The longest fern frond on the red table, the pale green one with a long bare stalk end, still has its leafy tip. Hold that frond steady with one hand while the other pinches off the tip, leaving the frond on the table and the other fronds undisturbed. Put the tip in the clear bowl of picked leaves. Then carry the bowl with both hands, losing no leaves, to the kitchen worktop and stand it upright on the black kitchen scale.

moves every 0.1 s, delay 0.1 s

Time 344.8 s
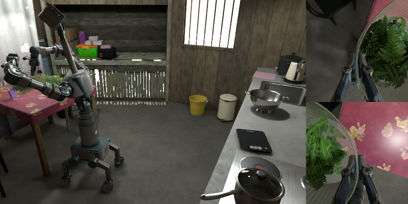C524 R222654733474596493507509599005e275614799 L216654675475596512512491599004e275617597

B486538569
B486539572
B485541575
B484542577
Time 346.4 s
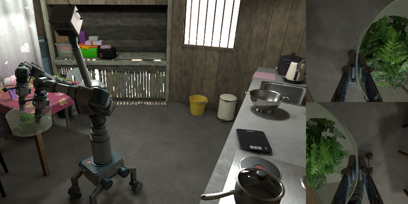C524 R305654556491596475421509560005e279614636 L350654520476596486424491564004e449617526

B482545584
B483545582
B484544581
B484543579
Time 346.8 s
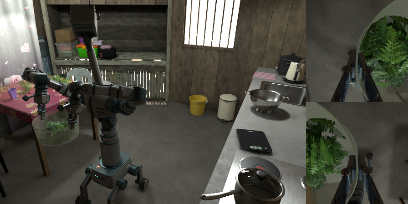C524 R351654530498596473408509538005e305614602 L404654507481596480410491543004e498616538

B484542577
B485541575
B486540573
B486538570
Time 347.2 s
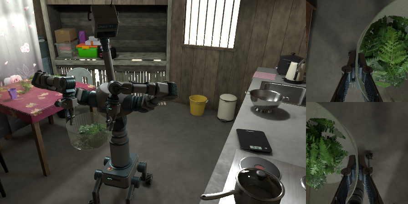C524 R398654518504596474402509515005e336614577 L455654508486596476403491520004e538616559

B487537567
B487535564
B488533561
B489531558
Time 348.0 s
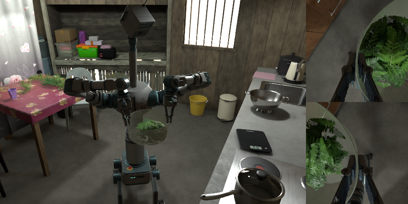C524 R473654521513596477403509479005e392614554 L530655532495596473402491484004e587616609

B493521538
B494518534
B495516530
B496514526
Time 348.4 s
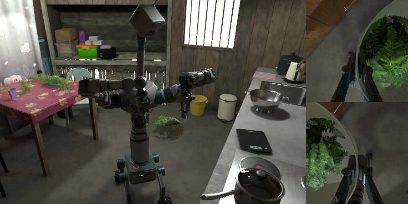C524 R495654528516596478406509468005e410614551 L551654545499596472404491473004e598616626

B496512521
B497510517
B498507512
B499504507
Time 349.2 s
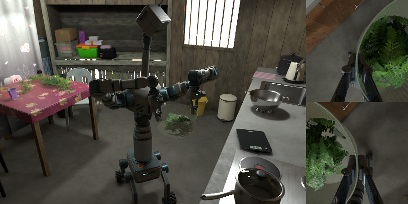C524 R508654533518596480408509462005e420614551 L563654554501596473406491466004e604616637

hold
hold
B502500503
B507501511
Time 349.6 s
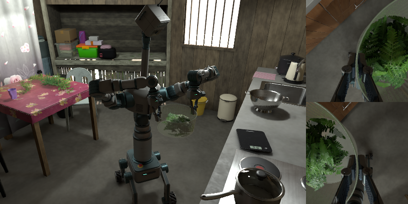C524 R508654533518596480408509462005e421614550 L563654554501596472406491466004e604617637

B515503523
B524505534
B531507545
B537509555
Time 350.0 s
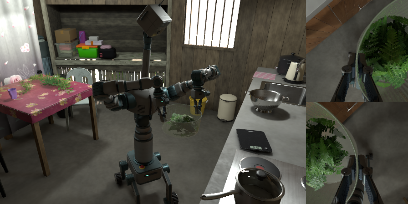C524 R522654529520596481412509454005e437614537 L574654554503596473409491459004e611617641

B543511563
B547512569
B549513574
B551513576
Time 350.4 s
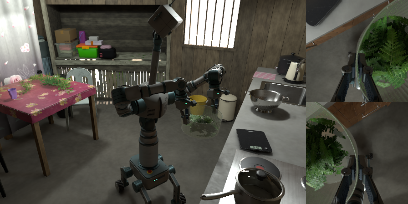C524 R558654524523596486422509438005e475614515 L605654560508596474419491442004e624617653

B551513576
B550513575
B547512571
B544511565
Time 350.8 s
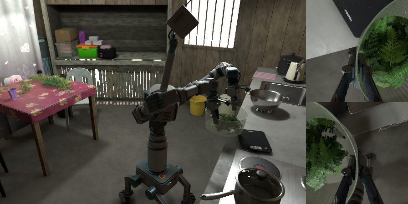C524 R601655529525596491439509421005e521614500 L638654574514596476435491425004e634617669

B539509558
B533508549
B526506539
B518504527
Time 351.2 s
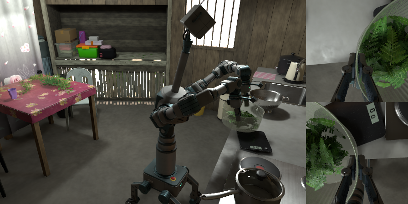C524 R630655538526596495453509412005e553614496 L659655589518596479448491415004e639617680

B509502515
hold
hold
hold
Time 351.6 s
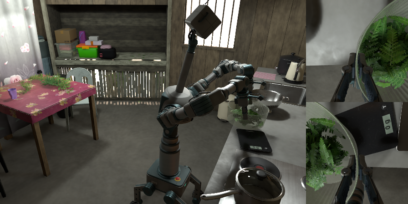C524 R637654542527596496456509411005e558614496 L663654593518596480452491413004e640616682

hold
hold
hold
hold
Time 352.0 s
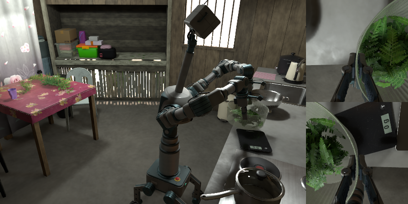C524 R636654541527596496456509411005e558614496 L663654593519596480452491413004e640617682

hold
hold
R499500493500500500500 L499500493500500500500
R499501485 L499501485
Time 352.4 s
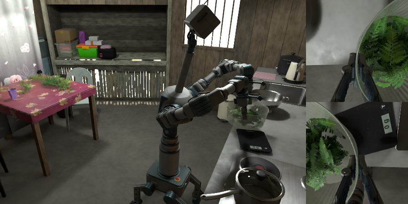C524 R636655540526596496457508410005e558615496 L663655592518596480451491413004e640616681

R499503474 L499503474
R499505465 L499504466
R499506461 L499505461e504495463
R499505461 L499505461
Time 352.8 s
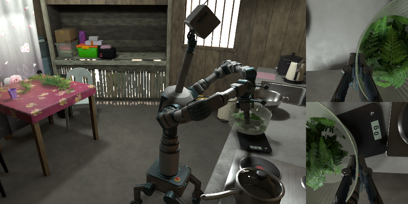C524 R637658527526596496458508410004e554619490 L664657578518596480451492413004e642614668

R499505465 L499505466
R499505471e492508491 L499506471
R499507482501503499500 L499507482
R499507492 L499508493
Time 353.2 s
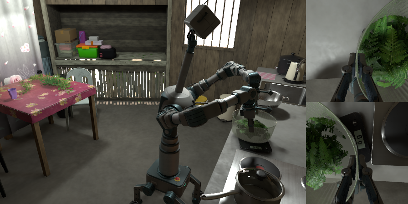C524 R637661514526596497457509410005e550623485 L664661565518596480451492413004e643615656

R499508499 L499509500
R499508502 L500509502
R500506501 L500506502
R500503501 L500503501
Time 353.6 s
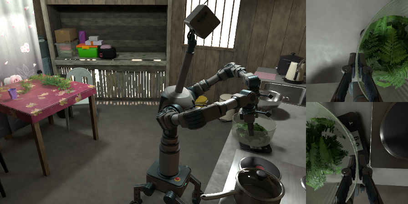C524 R637665513527596496457509410005e550625484 L664665565519596480450492414004e644616656

R499502501
hold
hold
R500502501500501501510 L500503501499498501510
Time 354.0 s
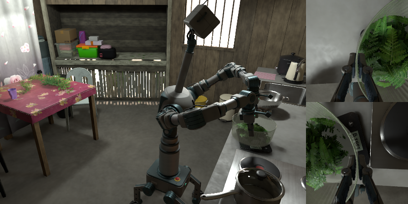C524 R637665513527596496457509410005e550625484 L664665565519596480450492414004e644616656

R500502501500501501506 L500503501499498501506
hold
L499498501500500500500
R498497502500500499513 L498497502500500500513
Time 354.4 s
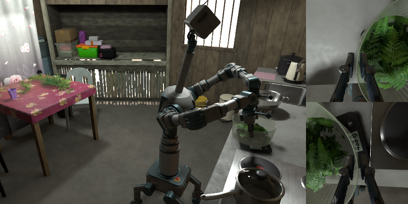C524 R637666513526596496456509411012e550626484 L664666565519596480452491413012e644617656

hold
L499498501
hold
R498495501 L498495502
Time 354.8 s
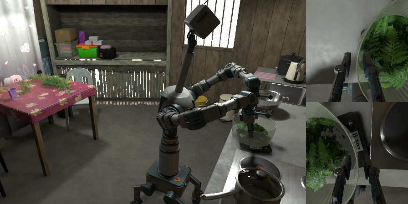C524 R637666513527596496456509411025e550626484 L664666565518596480452491413025e644616656

R496489501 L497489503
R494480502 L495481505e495493500
R491472503 L493472507e492489502
R485469506 L488469510
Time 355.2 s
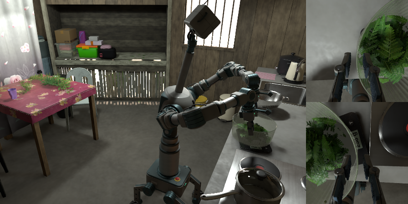C524 R635659513527596496456509411025e548623485 L662659566519596480452491413025e642613658

R478472511 L479472512
R472477516e487490502 L471477515
R467479520e484489502 L465480517
R467483520500500501500e485492501 L466484517
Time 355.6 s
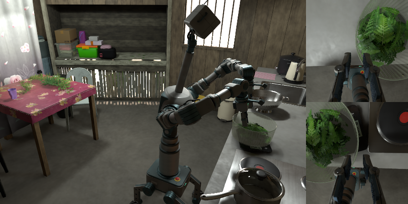C524 R623648519528596496456509411025e541618485 L651648572519596480452491413025e637608663

R474487517e490495501 L472488514
R484493510e495497501 L483493509
R494497504
hold
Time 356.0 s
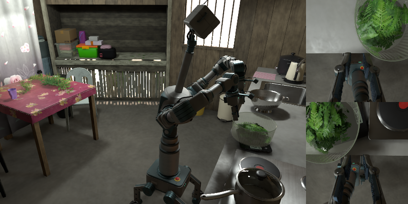C524 R615645524527596496456509411025e537616485 L643645576519596480452491413025e635606667

hold
hold
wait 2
R500498502
hold
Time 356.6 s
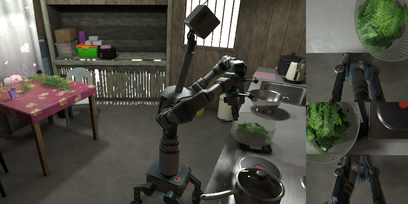C524 R616645524527596496456509411025e537616486 L643645576518596480452491413025e635606666

R499498502
hold
hold
hold
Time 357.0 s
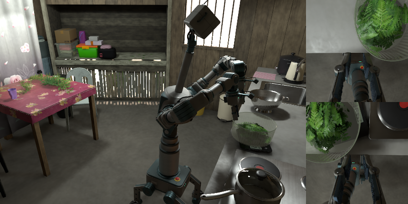C524 R616645524527596496456509411025e537616486 L643645576518596480452491413025e635606666

hold
hold
hold
hold
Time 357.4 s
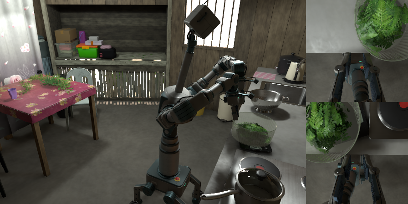C524 R616645524527596496456509411025e537616486 L643645576518596480452491413025e635606666

hold
hold
hold
hold
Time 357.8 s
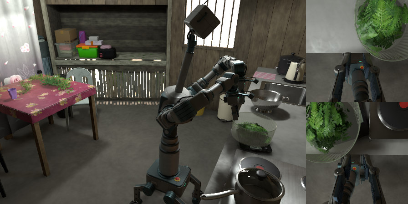C524 R616645524527596496456509411025e537616486 L643645576518596480452491413025e635606666

done
